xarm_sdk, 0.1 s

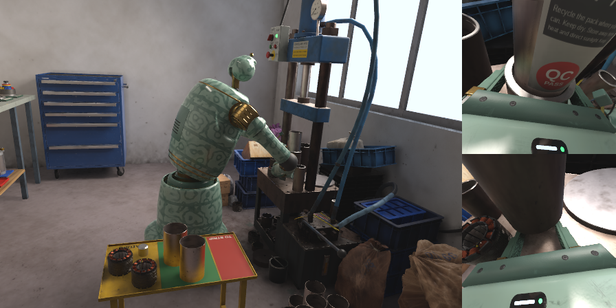R 657 66 471, 70 55 -46, 63 -78 1, 61. L 700 92 602, 70 -63 -33, -65 -76 6, 106. Base. Camera -397 -1532 1141, 36 89 -28, 93 -36 5
right.set_servo_cartesian([656.9, 65.9, 471.3, 179.0, -62.8, 39.6])
right.set_gripper_position(470)
left.set_servo_cartesian([700.2, 92.4, 602.5, 170.4, -70.3, -31.6])
left.set_gripper_position(817)
base.move(0.0, 0.0, 0.0)

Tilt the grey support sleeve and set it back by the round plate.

right.set_servo_cartesian([661.6, 70.4, 479.7, 179.0, -64.5, 39.3])
right.set_gripper_position(464)
left.set_servo_cartesian([707.8, 99.0, 597.7, 152.9, -67.2, -15.2])
left.set_gripper_position(745)
